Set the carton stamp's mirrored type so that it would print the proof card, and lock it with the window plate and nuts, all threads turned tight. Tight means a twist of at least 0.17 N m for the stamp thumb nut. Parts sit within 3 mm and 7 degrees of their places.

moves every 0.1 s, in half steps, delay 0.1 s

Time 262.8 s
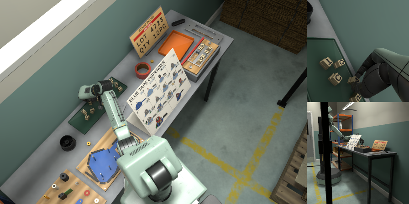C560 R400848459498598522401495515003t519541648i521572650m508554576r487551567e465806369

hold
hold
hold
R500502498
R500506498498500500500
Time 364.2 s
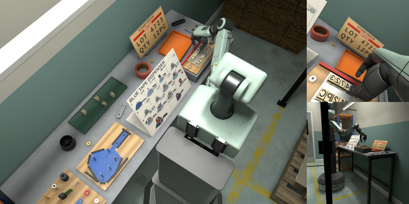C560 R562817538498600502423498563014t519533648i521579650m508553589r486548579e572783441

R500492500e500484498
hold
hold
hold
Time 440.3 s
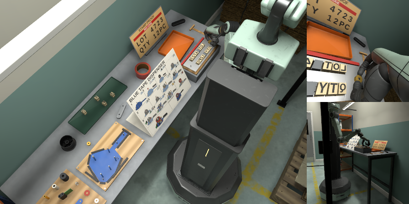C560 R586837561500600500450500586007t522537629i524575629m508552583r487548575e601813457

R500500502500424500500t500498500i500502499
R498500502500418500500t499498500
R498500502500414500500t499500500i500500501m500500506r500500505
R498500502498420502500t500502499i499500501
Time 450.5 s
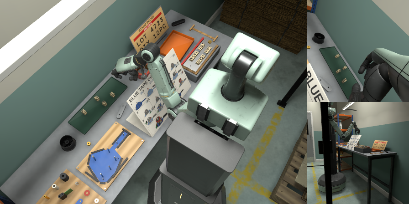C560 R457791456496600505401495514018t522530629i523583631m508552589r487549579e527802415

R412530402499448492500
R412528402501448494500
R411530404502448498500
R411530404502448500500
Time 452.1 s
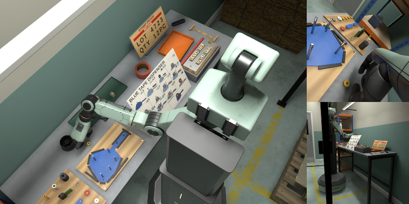C560 R400848396491599506449501414018t522530629i523583631m508552589r487549579e498792395

R502534500
hold
hold
R504508502502500502500
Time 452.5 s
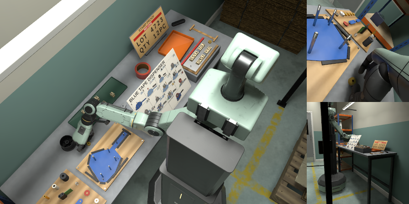C560 R400854396490599506449500414018t522530629i523583631m508552589r487549579e498793395

R506516503
R506518501
R502516500
R502514500
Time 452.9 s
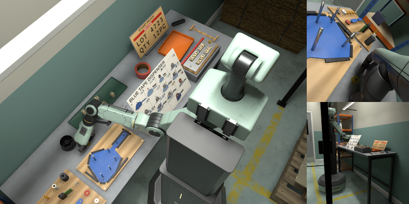C560 R401857396489599507449500414018t522530629i523583631m508552589r487549579e500794394

R502512500
R500510500
R500506500
R500506500
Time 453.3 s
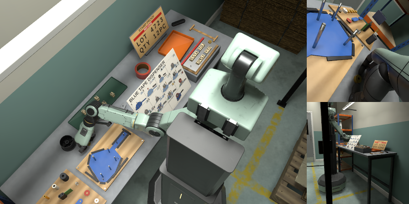C560 R401860396489599507449500414018t522530629i523583630m508552589r487549579e500794395

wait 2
Rt500502500i500499501
Rt500505500i500496501
Rt500508500i501492501
Rt500510500i501490501
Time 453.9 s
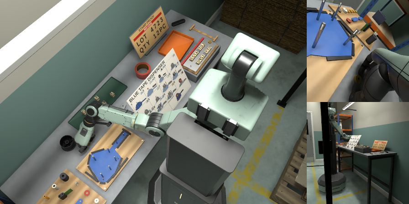C560 R401860396489599506449500414016t522532629i523581630m508552589r487549579e499794395

Rt500499499i500501500
Rt501499498i500500499m500500497r500500498
Rt501500498i500499499m500499496r500500496
Rt500502499m500500496
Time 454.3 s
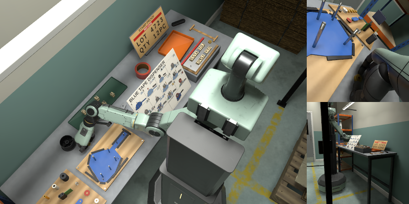C560 R401860397489599507449500414009t523536628i524576629m508552587r487549578e499794395

Rt500503500i500497500m500500496r500500497
Rm500500496r500500497
Rm500500496r500500497
Rt500503499i500497500m500500496r500501497
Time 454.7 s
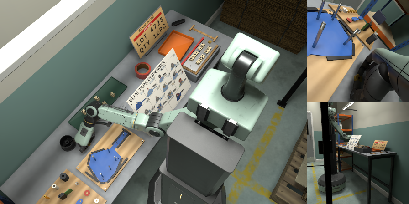C560 R401860396489599507449500414006t523538628i524574629m508552582r487549574e499794395

Rm500500496r500501497
R502502500r500501497
R502494500t500503499m500501498r500501497e502492500
R502478500e500476500
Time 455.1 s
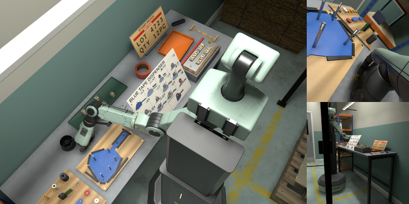C560 R401860396489599507449500414006t523538628i524574630m508552578r487550570e500794395

R500458500i500496499m500502499r499501498e500462500
R500448500e500458500
R500450500t500502500i500497499r500501500e500460500
R500458500i500498499m500500502r500500502e500462500
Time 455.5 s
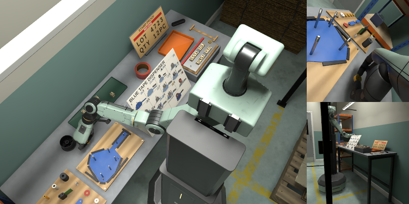C560 R401852397489599507449500414007t522538628i524574630m508554576r486551567e500787395

R500462500m500499503r500499503e500462500
R500464498t500502499m500499504r500499504e500460500
R500474498e498458500
Re500476502
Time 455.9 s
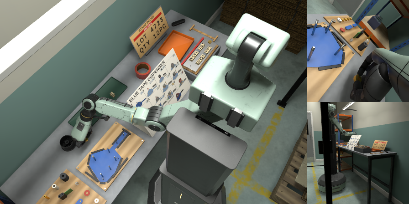C560 R401842396489599507449500414007t522538629i524574630m508553580r486550571e500778394

R500498500
hold
Rm500500501r500499501
hold
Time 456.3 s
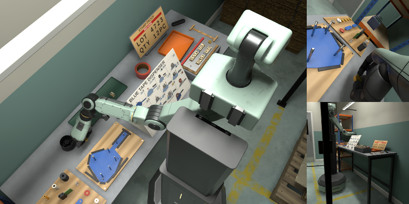C560 R401842396489599507449500414007t522538628i524574630m508553581r486550572e500775394

R502492500
R502468500
R502440502500500502500
R506410505
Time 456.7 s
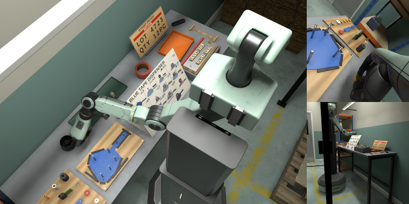C560 R401837396489599507449500414007t522538628i524574630m508553582r486549573e500776394

R513390509500500502500
R524380517502500502500t500503499m500500499r500501499
R536380524502500504500i501497499m500500498r500501498
R549386535503500506500t501504499m500500497r500501497
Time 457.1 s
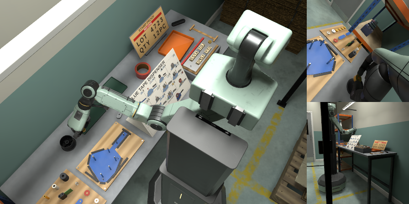C560 R404816399486599508449500414007t522538628i524574630m508553581r486550573e502777395

R564400547505502509500i501496498m500501497r500501497
R581420557505502511500m500501497r500501497
R594438566507502513500t500504498
R601460573507502515500
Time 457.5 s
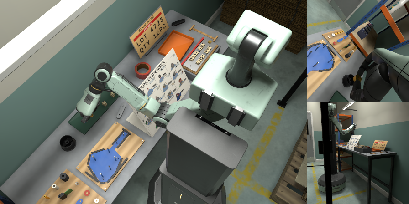C560 R417793409478597511448498414007t523538629i524573630m508554578r486551569e509780399

R603478577507504513500
R602490581507510511500
R602496585505516509500
R598498587501524506500
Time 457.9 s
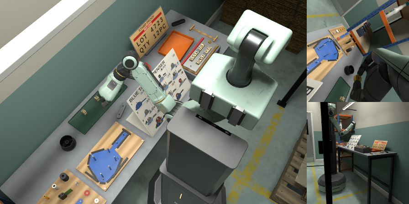C560 R442787428466592519444496418006t523538628i524574630m508554577r486551568e524787403

R593498590500532504500
R591500594498538500500
R587502595496544498500
R584502599494550499500
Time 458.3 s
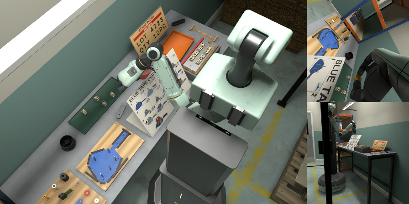C560 R462786448469592526425493434006t523538628i524574630m508554577r486551568e537791406

R584504601492552499500
R584504599490552497500
R588504598490550497500
R593502592490544497500
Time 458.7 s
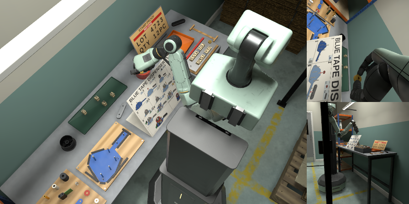C560 R481787470480594529406490468006t523538628i524574630m508554577r486551568e545792409

R597502589490540497500
R602502583490532497500
R607502577492526495500
R611502572493518493500
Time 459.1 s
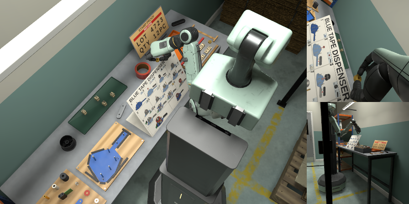C560 R503787489489596525401490495006t523538628i524574630m508554577r486551568e552790416

R614502566491512493500
R616504560491508493500
R617512556491502491500
R613532554491500491500
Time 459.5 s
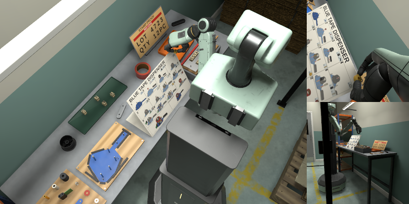C560 R528788503495598519400494503006t523538628i524574630m508554577r486551568e561785426

R603554549493500491500
R579582536495500493500
R554598526496500496500
R529588513
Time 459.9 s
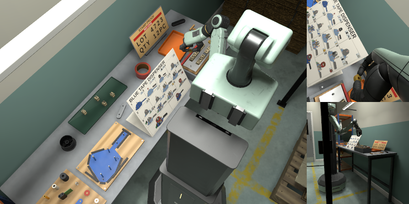C560 R548803512499599513400498503006t523538628i524574630m508554577r486551568e569781432

R512566505
R502536500
hold
hold
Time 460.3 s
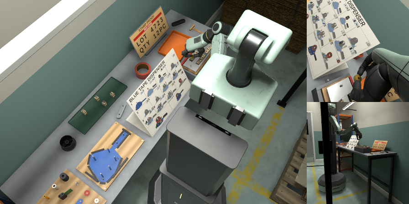C560 R551814514500599512400499503006t523538628i524574630m508554577r486551568e571782430

R500500500
R500502500500500498500
R500510500e498510500
R500526500e500526500
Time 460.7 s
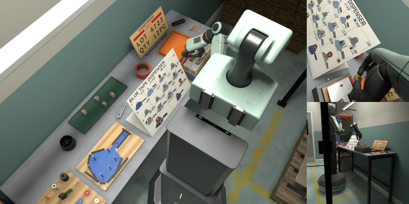C560 R551815514501599513400500503006t523538628i524574630m508554577r486551568e570783429

R500542500e500540498
R500550500e500544498
R500548500t501504499m500500499r500500499e500544498
R500544500e500542498
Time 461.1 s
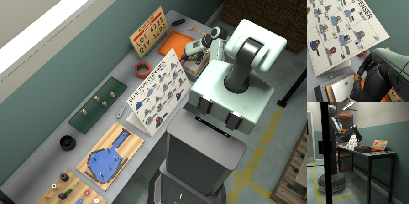C560 R551825514501599513400500503006t523538628i524574630m508554577r486551568e570790429

R500540500e500540500
R500532500e500540500
R500518500e502532502
hold
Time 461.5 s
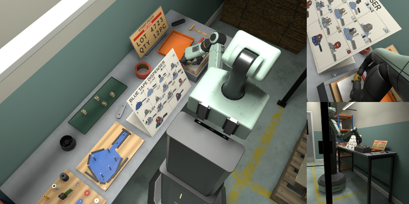C560 R551833514501599513400500503006t523538628i524574630m508554576r486551567e570799429

R500500500
hold
hold
hold
R502502498
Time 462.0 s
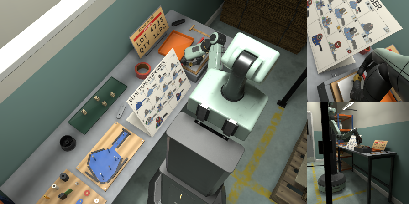C560 R551833514501599513400500503006t523538628i524574630m508554576r486551567e570801429

R504504498
R504508498500502502500
R502510500
R500510500500500500500
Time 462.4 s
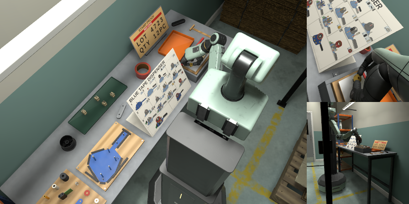C560 R551834513500599513400500503006t523538628i524574630m508554576r486551567e571801429

R500510500
hold
hold
R500500500
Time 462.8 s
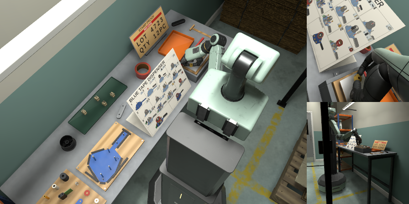C560 R551835513500599513400500503006t523538628i524573630m508554576r486551567e571802429

R500496502
R498492502
R498490502
hold
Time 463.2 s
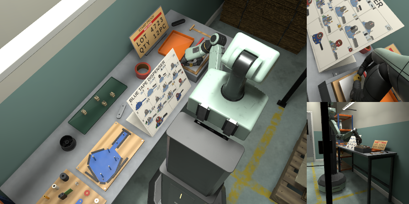C560 R551835514500599513400500503006t523538628i524574630m508554576r486551567e571801429

hold
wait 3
R500500500
R500502500
R500506500
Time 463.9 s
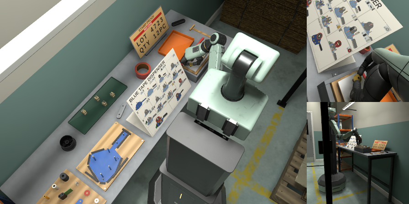C560 R551834514500599513400500503006t523538628i524574630m508554576r486551567e570801429

R500510500
R500510500
R500508500
hold
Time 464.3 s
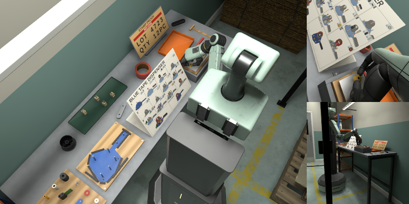C560 R551836514500599513400500503006t523538628i524574630m508554576r486551567e570801429

hold
hold
R500502500t501509497i501491496m500500502r500500502
R500504500500504500500t502515493i503485492
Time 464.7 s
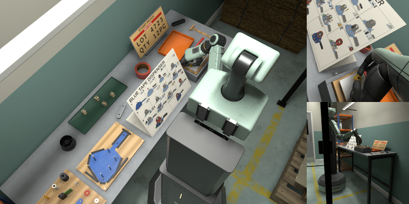C560 R551836514500599513400500503006t523538628i524574630m508554576r486551567e570801429

R502504500500526500500t502519491i504481490
R502502500500552500500t502519491m500500499r500500499
R502502498500570498500
R502502498500580498500
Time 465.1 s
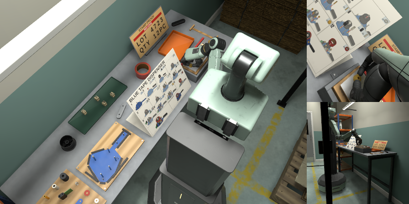C560 R552836514504599512405500530005t524539628i524573630m508554577r486551568e570805424

R502504498500582500500i504482490
R502504498500578500500t502518491i504483490m500500499
R500504496500574500500t501517492
R500504496500572500500t501514494i500485492
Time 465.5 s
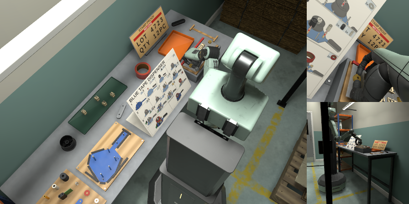C560 R552836514509599508433500575005t524539629i527573630m508554576r486551568e565811411

R499504494500564498500t501506498i495493497
R498504496500550498500t502500500i495500500m500500501
R500504500500514500500t502499500i499501500
R500504500498474502500i499501500
